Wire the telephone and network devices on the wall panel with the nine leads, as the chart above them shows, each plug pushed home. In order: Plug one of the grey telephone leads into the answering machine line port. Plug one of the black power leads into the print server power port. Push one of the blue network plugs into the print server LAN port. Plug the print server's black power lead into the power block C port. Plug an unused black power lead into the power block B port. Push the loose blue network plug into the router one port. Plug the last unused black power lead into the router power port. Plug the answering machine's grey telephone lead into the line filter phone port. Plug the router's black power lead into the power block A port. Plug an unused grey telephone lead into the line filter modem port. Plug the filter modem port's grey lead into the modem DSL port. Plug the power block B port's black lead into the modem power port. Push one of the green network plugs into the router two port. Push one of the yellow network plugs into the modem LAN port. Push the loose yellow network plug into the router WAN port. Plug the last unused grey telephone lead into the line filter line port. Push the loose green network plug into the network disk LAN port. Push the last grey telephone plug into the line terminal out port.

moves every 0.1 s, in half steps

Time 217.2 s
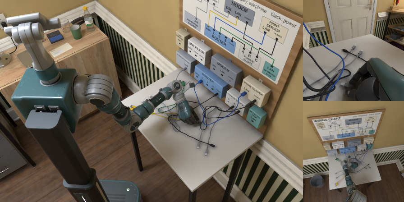C550 R540810475561578488486495401001t517534625i516557626m507544574r490540566l479539559e451772452

Rt499510497i502489496m500500499r500500499
Rt499519493i503480492m500500497r500500497l500500497
Rt500526490i504475489l501500497
R497504496m500500497r500500497
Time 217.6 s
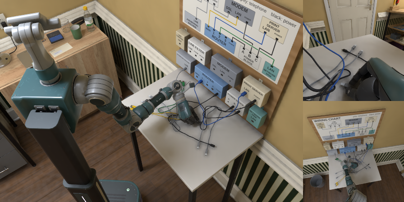C550 R540810475561578488486495401000t517535625i516555626m507544572r490540564l479539558e451772452

Rt500524491m500500497r500500497l501501498
R497498496m500500497l500500498
R495488496m500500497r500500497l500500498
R493472497m500500497r500500497l500500498
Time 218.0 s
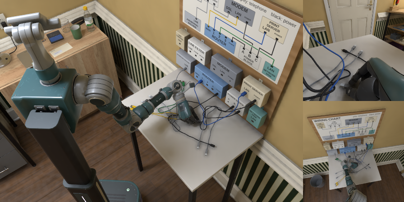C550 R540810474561579488486495401000t517536625i517554626m507544569r490540561l479540555e451772452

R489456499t501518494i502482493m500500497l500501498
R483442503497500501500t501512496i501488495m500500497r500501497l500501498
R479432508495496502500m500500497l500501498e503500499
R473422514486490507500t501513496i500486495
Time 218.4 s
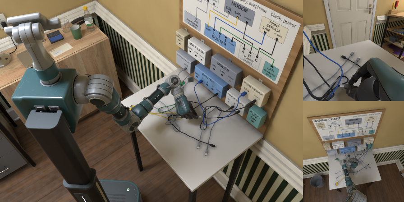C550 R537800475560579487487494401000t515536625i518555626m507544565r491541558l479541552e450772452

R471420515477486511500t501516495i501484494m500501498r499501499l500501499
R471426519470484512500t501518494i502482493e508494515
R475436521467482513500t502520493i503480492r499502499e497494525
R477442525468482511500t502522492i504478491e487494532
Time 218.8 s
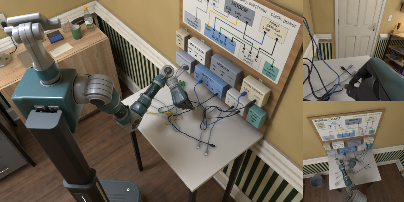C550 R531785478556580480498477403000t515536625i516555626m507545563r490542556l478542551e451771454

R477448529467482509500t503524491i505476489e488494530
R479452530467482504500e493492523
R483458532467482504500t503522492i504478490e497494516
R485462533466482502500t502516495i503485494e491494518
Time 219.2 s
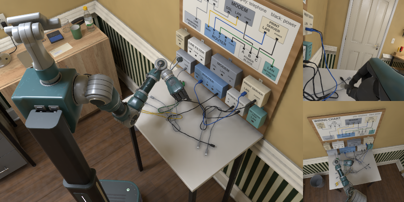C550 R527774484554578468513455412000t515536625i516554626m507545563r490543556l478542551e448770459

R486464535467480500500t501512496i502488496e486496520
R485466537468480498500e491496514
R485466537467482495500
R487468536468482494500
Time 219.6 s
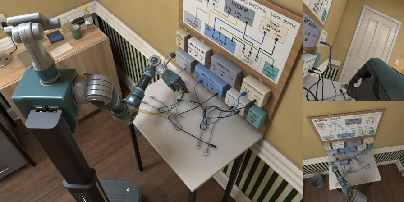C550 R525766492559569458524435428000t515536625i516555626m507545563r490543556l478542551e447769462

R489470537468482492500
R488472539469480490500
R487474538468480489500
R488474539468480487500
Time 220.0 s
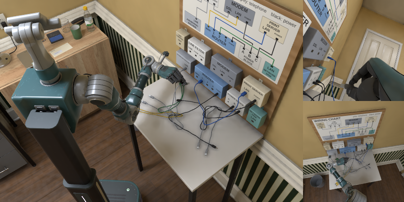C550 R523759501570552452528417451000t515535625i516555626m507545563r490543556l478542551e448769461

R490474540472482485500
R491474542473482483500
R492474545473480483500
R493474548474480481500
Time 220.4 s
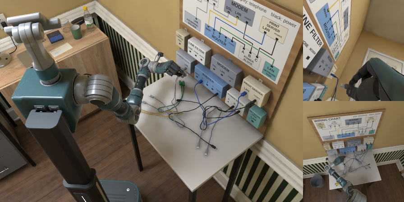C550 R521753511582533453523406473000t515535625i516555626m507545563r490543556l478542551e451769460

R497476549475480477500
R506482554476480476500
R517488559478480476500
R526496558482482478500t501515495i503484494
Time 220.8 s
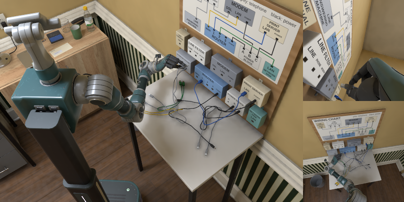C550 R523749523592511461509401493000t515535625i516555626m507545563r490543556l478542551e457767462

R531504552486486482500t501517494i503482493
R532506540492492489500t501519493i504480492
R530504530495496496500t501521492i504479491
R524502520t502523491i505477489
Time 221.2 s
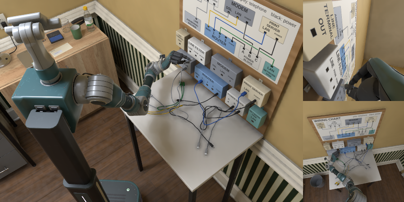C550 R529750532594500467500400500000t515536625i516555626m507545563r490543556l478542551e462762468

R516500512t502524491i505476489
R506498505t502521492i504479491
Rt501514496i503485495
R497498496502498501500t500512496i502488496
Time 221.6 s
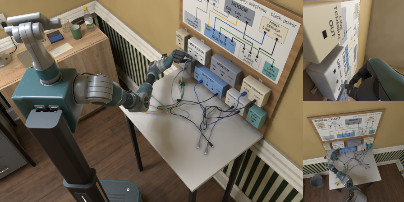C550 R533750534594500467500400500000t515536625i516555626m507545563r490543556l478542551e463760471

hold
hold
R498498499t501513496
hold
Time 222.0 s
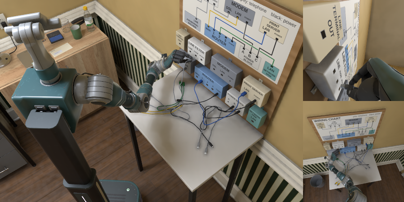C550 R533750534595501468501400500000t514535625i516555626m507545563r490543556l478542551e463761470

hold
hold
hold
hold
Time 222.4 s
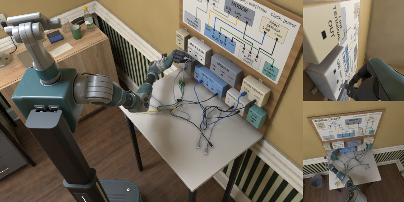C550 R533750535595501468501400500000t514535625i516555626m507545563r490543556l478542551e463761471

hold
hold
hold
R498498499507500494500
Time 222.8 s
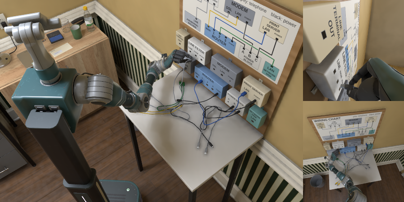C550 R533750535595501468501400500000t514535625i516555626m507545563r490543556l478542551e463761471

R497496501514500489500
R498496504518500486500
R498496504517500488500
R502496505512500493500
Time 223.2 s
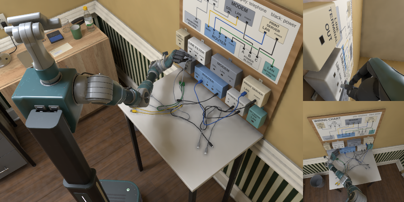C550 R533750536595496468492401489000t514535625i516555626m507545563r490543556l478542551e464757476

R506496505
R507498503
R506498501
R504498502
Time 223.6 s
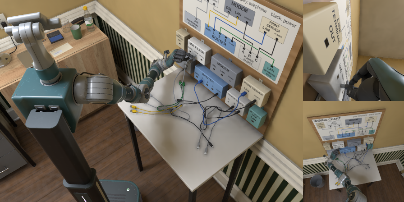C550 R535750537595496468491401487000t514535625i516555626m507545563r490543556l478542551e464754480

R504498502
Rt502515495i502485494
Rt503517494i503483493
Rt504519493i504481492
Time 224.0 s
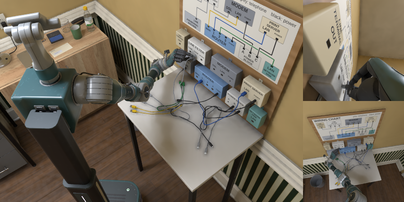C550 R535750537595496468491401486000t513536625i516555626m507545563r490543556l478542551e465753481

Rt504521493i504479491
Rt504522492i504476490
Rt504523491i504475489
R497498496
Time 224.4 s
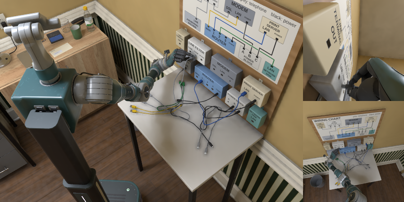C550 R535750537595496468491401486000t513537624i517555626m507545563r490543556l478542551e465753481

R496498494i503475489
R494500493
R492498494
Rt504518494i502480492
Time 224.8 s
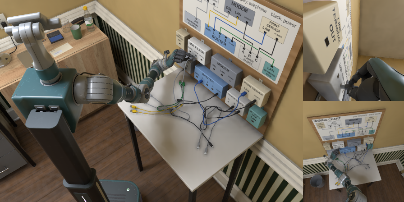C550 R535750537595496468491401487000t514536624i518555627m507545563r490543556l478542551e464754479

Rt504512496i501487495
R495498496t504512497
hold
Rt502513496
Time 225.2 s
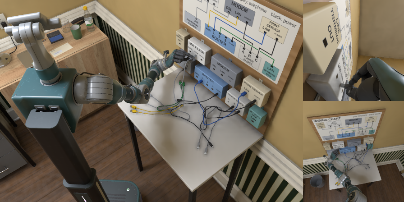C550 R534750536595496468491401487000t516535625i517555626m507545563r490543556l478542551e464755479

hold
hold
hold
hold
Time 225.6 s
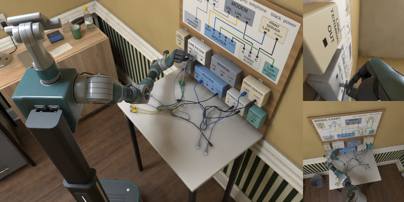C550 R534750537595496468491401487000t516535625i517555626m507545563r490543556l478542551e464755479

hold
hold
hold
R497496496
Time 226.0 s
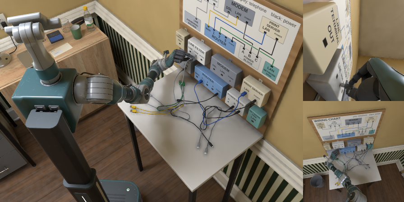C550 R534750537595496468491401487000t516535625i517555626m507545563r490543556l478542551e464755479

R496494494
R497494496
R499496497
R502498501t500513496i501488496
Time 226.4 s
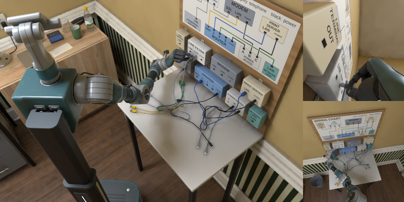C550 R534749536595496468491401487000t516535625i517555626m507545563r490543556l478542551e464755479

R504498502
R504498502
R504498502
Rt502515495i503484494
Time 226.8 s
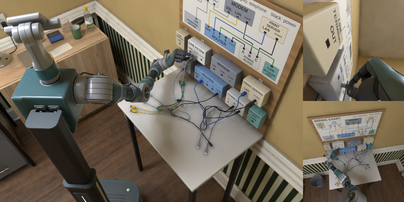C550 R535749537595496468491401486000t514536625i516556626m507545563r490543556l478542551e465753480

Rt503517494i503482493
Rt504519493i504480492
Rt504521492i504478491
Rt504523491i505476489
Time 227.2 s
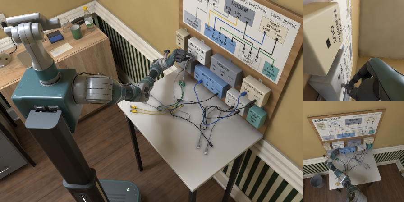C550 R535750537595496468491401486000t514536625i516555626m507545563r490543556l478542551e465753481

Ri505475489
Rt504523491
hold
hold
hold
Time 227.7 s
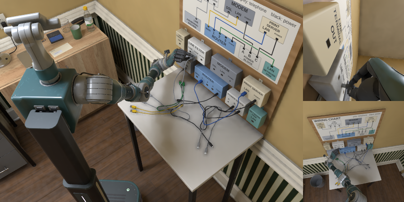C550 R535750537595496468491401486000t513536625i516555626m507545563r490543556l478542551e465753481

hold
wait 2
R499498497
R495498496
R494498493
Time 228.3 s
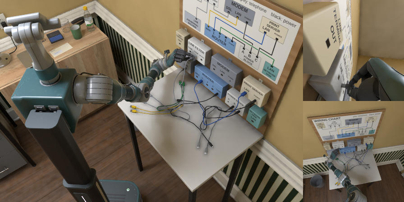C550 R535750537595496468491401486000t514536625i516555626m507545563r490543556l478542551e465753480

R493498492
R492498494t503517494i503482493
Rt503512497i502487496
hold
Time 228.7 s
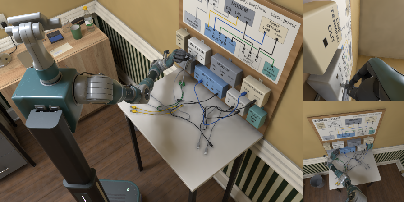C550 R534750536595496468491401486000t514536625i516555626m507545563r490543556l478542551e464755479

hold
Rt502513496i502487495
hold
R496496494
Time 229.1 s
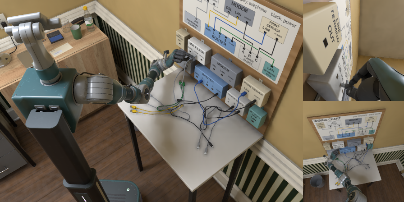C550 R534750537595496468491401487000t515535625i516555626m507545563r490543556l478542551e464755479

hold
hold
hold
hold
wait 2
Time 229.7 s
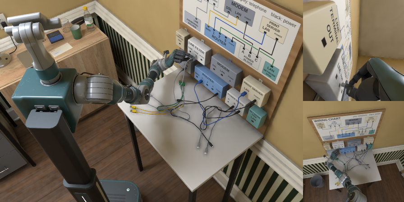C550 R534750536595496468491401487000t515535625i516555626m507545563r490543556l478542551e464755478

hold
hold
hold
hold
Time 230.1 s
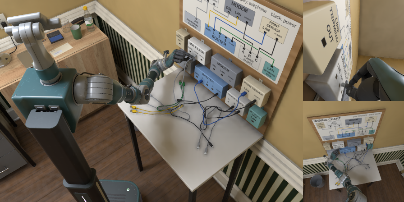C550 R534750536595496468491401487000t515535625i516555626m507545563r490543556l478542551e464755478

hold
hold
hold
Rt500513496
R497496496497500501500
